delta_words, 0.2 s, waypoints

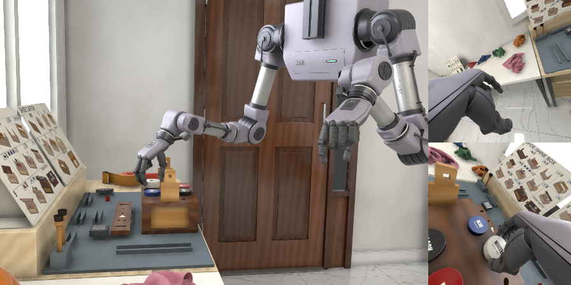R -201 300 1431, 1 100 0, -79 0 -61, 45, tips 14 16 124, 23 76 126, 5 76 125, -12 43 55, -28 40 51. L 285 144 990, 0 100 0, 77 0 63, 38, tips 15 -10 124, 24 -82 125, 5 -44 74, -11 -40 66, -27 -38 59. Base. Camera 438, 0 12 99, 100 -2 0

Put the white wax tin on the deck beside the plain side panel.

R left 1 down 5 tipnear 1 ccw 1 close 15t504523496i499488498m500489497r500500500l500501500 L right 0 open 1t499500500i500500500m500500500r500500499l500500500
